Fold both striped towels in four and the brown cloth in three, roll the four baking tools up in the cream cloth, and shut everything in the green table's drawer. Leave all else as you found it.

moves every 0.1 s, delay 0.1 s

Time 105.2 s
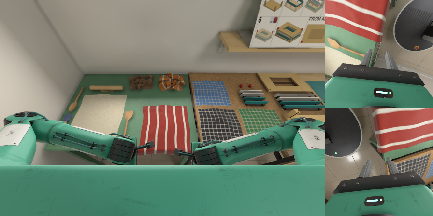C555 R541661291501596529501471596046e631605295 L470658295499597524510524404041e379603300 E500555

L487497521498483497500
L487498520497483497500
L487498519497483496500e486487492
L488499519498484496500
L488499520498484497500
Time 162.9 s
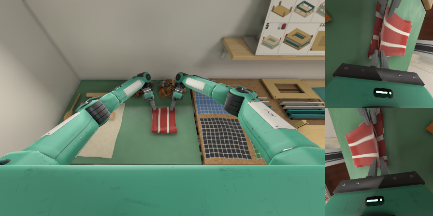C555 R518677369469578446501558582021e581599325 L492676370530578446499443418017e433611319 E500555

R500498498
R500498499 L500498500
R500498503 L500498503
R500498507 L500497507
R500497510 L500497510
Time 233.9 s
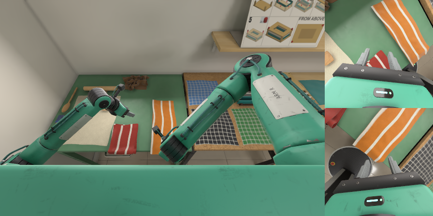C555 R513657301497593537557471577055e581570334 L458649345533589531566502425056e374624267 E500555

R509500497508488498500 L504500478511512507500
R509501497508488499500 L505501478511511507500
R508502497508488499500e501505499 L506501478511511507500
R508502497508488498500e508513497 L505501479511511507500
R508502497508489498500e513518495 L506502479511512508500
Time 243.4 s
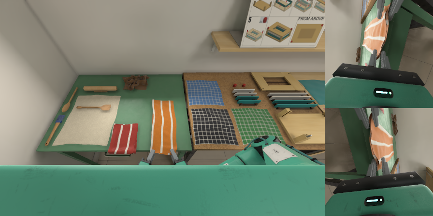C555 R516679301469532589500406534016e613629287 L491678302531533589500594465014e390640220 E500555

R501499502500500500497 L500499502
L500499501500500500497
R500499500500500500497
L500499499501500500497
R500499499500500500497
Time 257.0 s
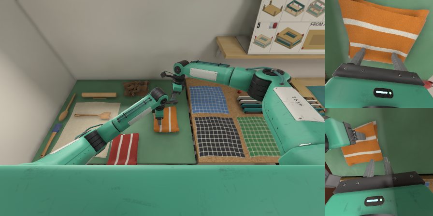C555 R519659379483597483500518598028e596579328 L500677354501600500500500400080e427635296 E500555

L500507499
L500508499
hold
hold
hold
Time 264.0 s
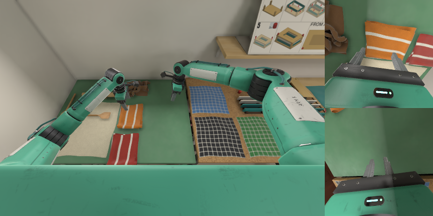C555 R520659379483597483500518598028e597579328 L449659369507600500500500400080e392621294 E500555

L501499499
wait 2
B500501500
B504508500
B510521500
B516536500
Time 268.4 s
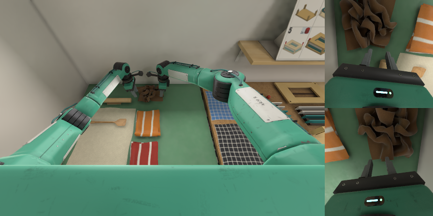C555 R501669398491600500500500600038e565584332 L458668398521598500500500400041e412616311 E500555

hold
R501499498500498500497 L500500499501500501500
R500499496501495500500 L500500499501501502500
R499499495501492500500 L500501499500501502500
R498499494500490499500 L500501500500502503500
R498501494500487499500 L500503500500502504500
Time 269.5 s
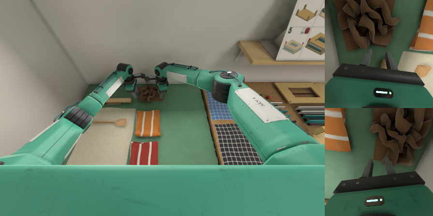C555 R499671396493600498468499595035e564585331 L457671399512599500494501400041e414615312 E500555

R499505498501484499500 L500506500501502505500
R500506498501485500500 L500506499501503504500
R500506497500485500500e488503498 L500506499501503504500
R500506498500485499500 L501507499500502504500
R500507499501486499500 L503507498500502503500
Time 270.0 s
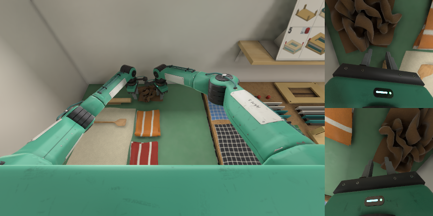C555 R498674395495600497442500582035e560587331 L457675399504600501489501401041e416615313 E500555

R501508500501488500500 L504506498
R501507500500491500500 L504505498
R501504500500494500500 L503502499
R501502499 L502500499
hold
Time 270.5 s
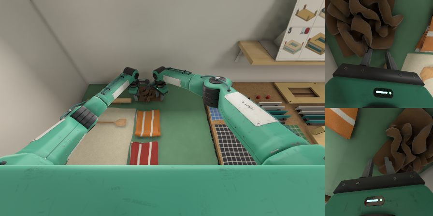C555 R498678395496600496427500569035e556589329 L458679399502600500487501401041e419615313 E500555

L501499499
hold
R501499499
R500502499 L501501499500499500500
R500505498 L501503499
R500504498
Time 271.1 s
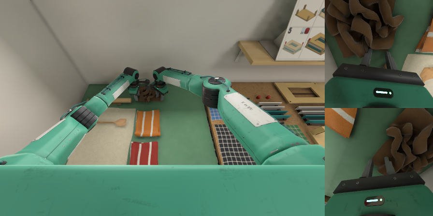C555 R498679396496600496427500568035e554590329 L458679399502600500488501401041e419615313 E500555

hold
hold
hold
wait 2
R501500499 L500500499
R501501498 L501501499
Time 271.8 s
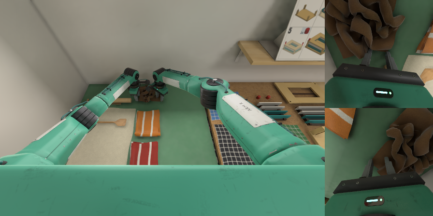C555 R498680396496600496427500568035e554591329 L458680399502600500488500401041e420615313 E500555

R501501498 L501502498
R502501498 L501502498
R501501498
R501502498 L500502499
hold
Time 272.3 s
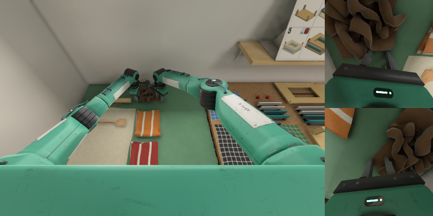C555 R498681396496600497427500568035e553591329 L458681399502600501488501401041e420616314 E500555

R501501498
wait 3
R501502498500500500497
hold
R501502498500500500497
hold
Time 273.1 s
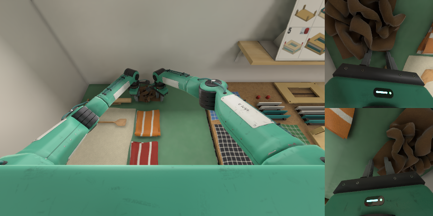C555 R498681396497600496427500568030e552592329 L458681400502600501488501401041e420615314 E500555

R500501498500500500497
hold
R500502498500500501497
hold
R500502498500500500497
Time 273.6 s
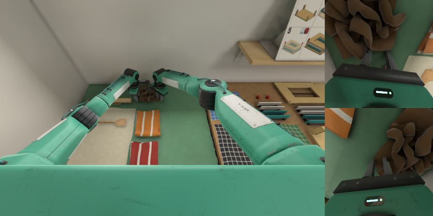C555 R498681396497600497427500568024e552592329 L458681400502600501488501401041e420615314 E500555

hold
R500502498500500500497
hold
R501501498500500501497
hold
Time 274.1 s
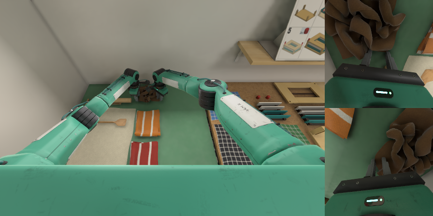C555 R498681396497600497427500568016e552592329 L458681400502600501488501401041e420615314 E500555

R500502498500500501497
hold
R500502498500500500497
hold
R500502498500500500497
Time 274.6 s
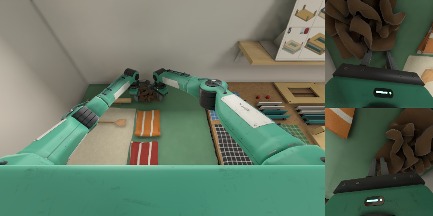C555 R498681396496600497427500569011e552592329 L458681400502600501488501401041e420615314 E500555

hold
R500501498500499501497
hold
R501502498
hold
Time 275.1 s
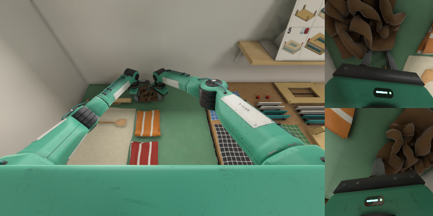C555 R498681396496600497427499568000e553592329 L458681400502600501488501401041e420615314 E500555

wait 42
R502502497
R505502496
R509502495
R513502494
R516502493
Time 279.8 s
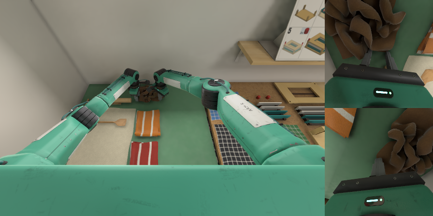C555 R500681395496600497427499568000e558591329 L459681400502600501488501401041e420615314 E500555

R519502493
R521502492
R521502491
R521502491
R521502492
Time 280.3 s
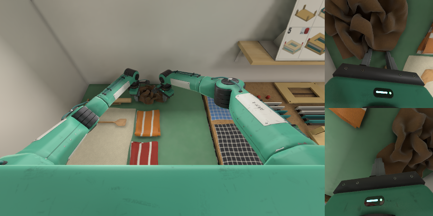C555 R509681392496600497427499568000e572591330 L458681400502600501488501401041e420615314 E500555

R521502492
R521503491
R520503491
R518502492
R514503494
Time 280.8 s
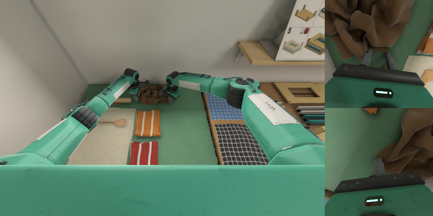C555 R518681389496600497427499568000e581590329 L458681400502600501488501401041e420615314 E500555

R510503495
R507502496
hold
hold
hold
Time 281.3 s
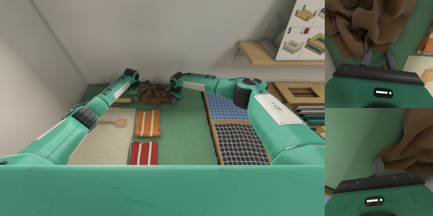C555 R523681387496600497427499568000e586590328 L458681400502600501488501401041e420615314 E500555

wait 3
R501500498 L501499498
R501496498 L501496498
R501491499500502499500 L500493499
R500488499 L500491499
R500491498500502500500
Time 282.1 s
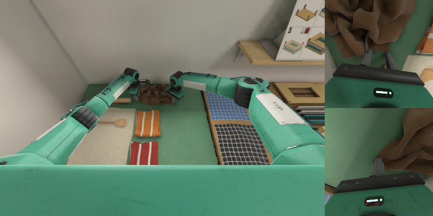C555 R523679387497600497428500569000e587589328 L458679399502600500488500401041e419615313 E500555

L500497499
hold
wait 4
R500499499
hold
hold
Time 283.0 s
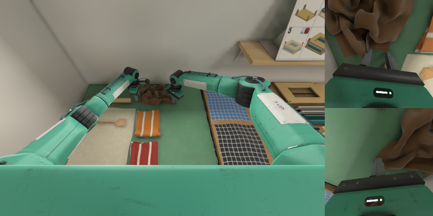C555 R523678387496600497428500570000e588588328 L458678399502600500488500401041e419615314 E500555

R500494500500506500540 L501498498500500499503
R500489500500512500540
R500488501500515500534 L502498499500500499500
R500490501499515500500 L503498499500499499500
R500493502499515500500 L504498499500499499500
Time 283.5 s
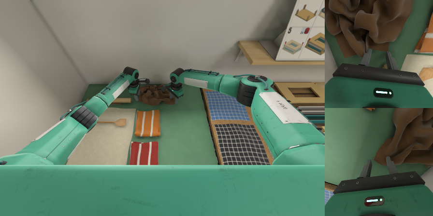C555 R523674387496600497441500581044e589587328 L459678399503600500488500401044e419615313 E500555

R500494503500515500500e496497502 L505498499500500499500
R500496503500513500500 L505498499500500499500
R500496503500511500500 L505498498
R500498502500509499500 L504499498500500499500
R500499501500506499500 L503499499
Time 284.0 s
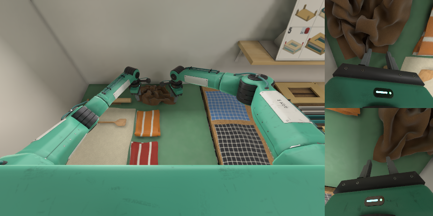C555 R523672389495600497462501593044e589585329 L461678399505600500489500401044e420615314 E500555

R500499500500503500500
L501499499
hold
hold
R500501499500501500500
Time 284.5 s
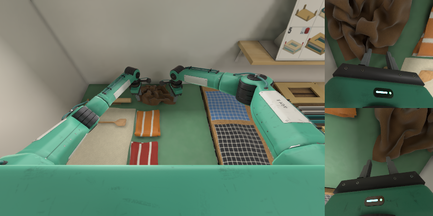C555 R523672390495600497466501594044e588586329 L462678399505600500489500401044e420615314 E500555

R500503499500502500500 L500500499
R500505499500503500500 L500501499500499500500
R499507499501503500500 L500501499
R499509499501504500500 L500501499
R499510499501505500500 L500502499
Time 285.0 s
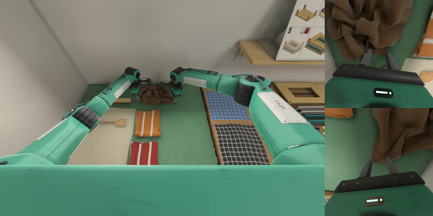C555 R522675390495600498470500596044e587587329 L462678399505600500490500401044e421615314 E500555

R499509499500504500500 L500502499
R498508498500504500500 L500501499
R499506499 L499501499
R500504499501502500500
R500501499 L500499499
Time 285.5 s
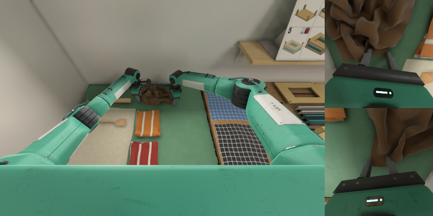C555 R522680390495600499477500597044e585590328 L462680399505600500490500401044e421616314 E500555

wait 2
L500499499
R500500499 L500500499
R500501499 L500501499
R500502499 L500502499
R500503499 L501503499
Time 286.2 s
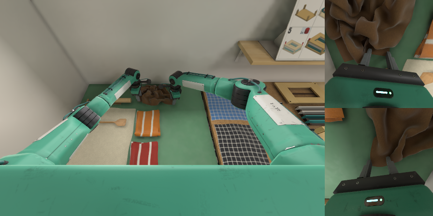C555 R522681390495600499478500598044e585591328 L462680399505600500490500401044e421616314 E500555

R500503499 L500503498
R500503499 L500503498
R500504499
hold
R500503499
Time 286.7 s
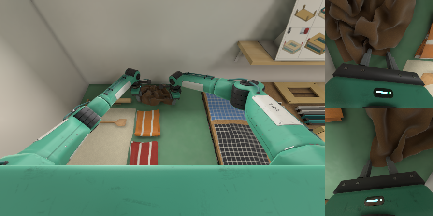C555 R521681391495600499478499598044e584591328 L462681400505600501490501401044e422616314 E500555

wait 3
R500502499499500501497 L500503498499500500497
hold
R501503498500500500497 L500503498499500500497
hold
R501503498500500500497 L500503498499500500497
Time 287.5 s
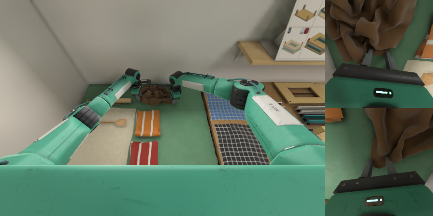C555 R521681391495600499478500598038e584591328 L462681400505600501490501401038e422616314 E500555

hold
R501502498499500500497 L500503497499500500497
R501503498
R500503498500500500497 L500503498499500500497
hold
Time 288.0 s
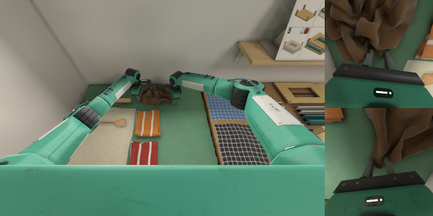C555 R521681391495600499478500598033e584591328 L462681400505600501490502401033e422616314 E500555

R501503498500500500497 L500503497499500500497
hold
R501503498499500500497 L500503498499500500497
hold
R501503498500500500497 L500503498499500500497
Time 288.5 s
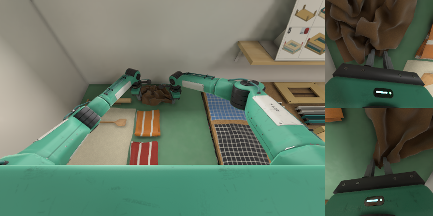C555 R521681391494600499478500597025e584591328 L462681400505600501490502401024e422616314 E500555

hold
R501503498499500499497 L499503497499500500497
hold
R501503498500500500497 L500503497499500500497
hold
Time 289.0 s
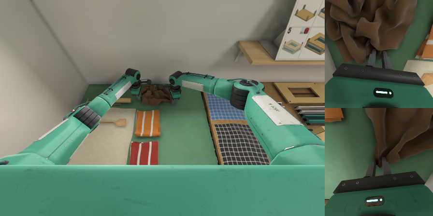C555 R521681391495600499478500597019e584591328 L462681400505600501489502401019e422616314 E500555

R501503498500500500497 L500503498499500500497
hold
R501503498499500500497 L500503498499499499497
hold
R501503498499500500497 L499503497499500500497
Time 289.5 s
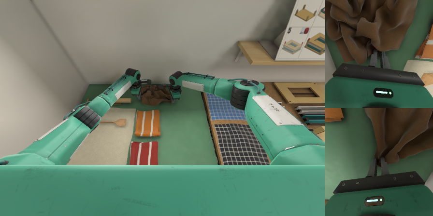C555 R521681391494600499478500597012e584591328 L462681400506600501490501400010e422616314 E500555

hold
R501504498500500500497 L499504497499500500497
hold
R501503498 L500503498
hold
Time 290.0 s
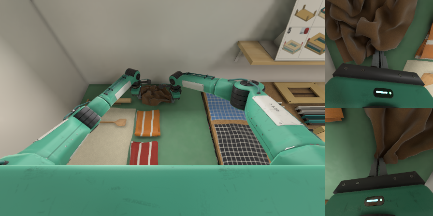C555 R521681391494600499478499597005e584592328 L462681400506600501490501401002e422616314 E500555

hold
L500503498499500500507
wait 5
R501504498 L500504498
hold
R501503498 L500503498
hold
hold
L500503498500500500500
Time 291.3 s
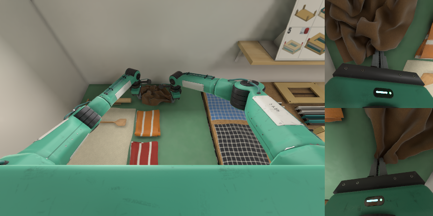C555 R521681391494600499478499597005e585592328 L462681400505600500490501401003e422616315 E500555

hold
hold
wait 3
R502498499500501499497 L501499496500499500505
R503492501500502499500 L502493494500498500500
R504483503501503500500 L503484493501497500500
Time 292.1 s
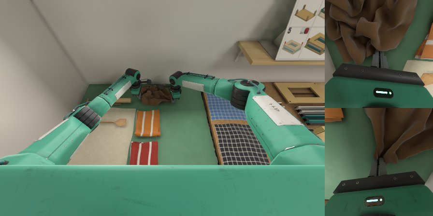C555 R522681390495600499478500598002e585591328 L462681399505600500490501400003e422616314 E500555

R505475504502504501500 L504475492502496500500
R506468503503505501500 L505470491502495500500
R507464503503505500505 L505466491502494500500
R506461503504505500500e514478503 L505463494503496500500
R505462502505505500500 L504463496504498500500
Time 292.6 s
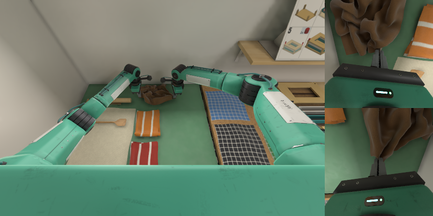C555 R524668393494600504485496599002e592585328 L464668396505600504498504400003e416617311 E500555

R504461501505505499500 L502462497505499501500
R503463500505504499500 L502462497506499501500
R503462500506504499500 L502462498506500501500
R503462500506505499500 L502461499506500501500
R503462499506505500500e509480500 L502461499506500501500
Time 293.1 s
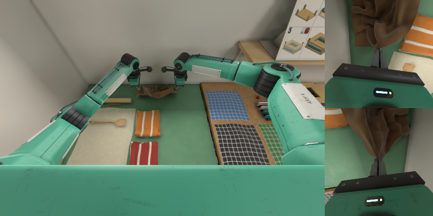C555 R527648394496599514494486599002e600573328 L466648394503599514500514401003e411614312 E500555

R503462499506504500500e508479500 L502462498506500501500
R503461499506503499500e508480499 L502462498506500501500
R503461499506503499500e508482498 L502461498506500501500
R503461499506502500500e506482499 L502461498506500501500
R504461499507500500500 L503461498507500500500
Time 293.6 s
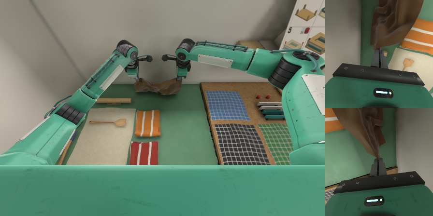C555 R528628394499597525501475597002e606562328 L467628394502597525500525403003e408609314 E500555

R504461498507500499500 L503462497507500500500
R504461497507500499500 L503461497507500500500
R504461497507500499500 L503460497507500501500
R503462496506500500500e506482496 L503461497506500501500e496479510
R503462496506500500500e506481496 L503462497506500500500e489470510
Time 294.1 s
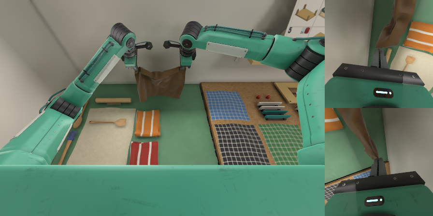C555 R530607393500593537500463593002e611552325 L468607393501593537500537407003e407602318 E500555

R504462496507500500500 L502463497507500500500e485466509
R503466496506500499500 L502466497506500500500e490472508
R503471497505500499500 L502471497505500500500e494477507
R502478498504500500500 L502478498504500500500e495481505
R502484498503500500500 L501484498e496485503
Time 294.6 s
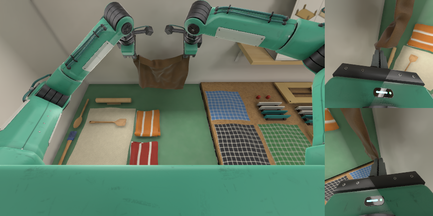C555 R532588392500588548500452588002e615543322 L470588392500588548500548412003e400585323 E500555

R500491498 L500491498501500500500e497492501
hold
hold
R500499499
hold
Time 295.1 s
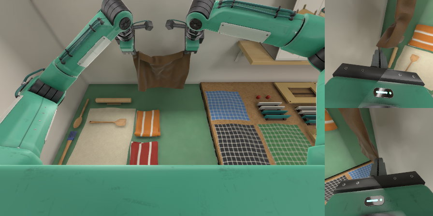C555 R532585391500587549500451587002e615542322 L470585391500587549500549413003e400583323 E500555

hold
L500499499
hold
hold
hold
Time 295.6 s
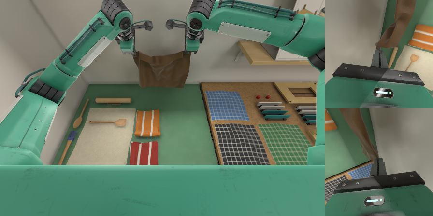C555 R532585391500587549500451587002e616542322 L470585391500587549500549413003e400583323 E500555

hold
hold
hold
hold
hold
